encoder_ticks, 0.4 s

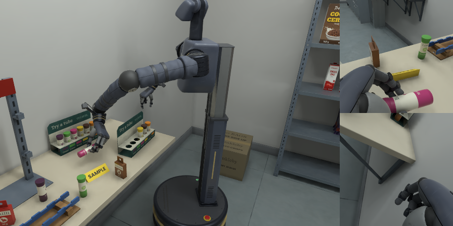R joints -39 53 7 127 52 -45 -12, 321 -300 843, 0 0 -100, 83 57 0, 34, tips 15 13 124, 15 80 125, 7 43 75, -10 40 66, -21 39 59. L joints 82 20 -127 69 -109 96 26, 573 328 870, 43 45 -78, 72 -69 0, 23, tips 15 -27 124, 24 -65 125, 7 -64 125, -10 -42 56, -22 -42 51. Torso joints 764. Base. Camera 285 1366 1502, -7 -92 -39, -100 7 4
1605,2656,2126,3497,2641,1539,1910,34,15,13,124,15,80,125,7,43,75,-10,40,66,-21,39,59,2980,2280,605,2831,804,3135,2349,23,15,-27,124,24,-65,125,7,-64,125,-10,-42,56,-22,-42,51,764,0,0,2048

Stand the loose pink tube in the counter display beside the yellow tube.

1606,2656,2126,3496,2642,1539,1910,34,16,13,124,15,80,125,7,43,74,-10,40,65,-21,39,59,2994,2286,652,2805,884,3175,2324,8,16,-40,120,23,-59,123,6,-56,122,-10,-42,56,-21,-42,51,764,0,0,2048
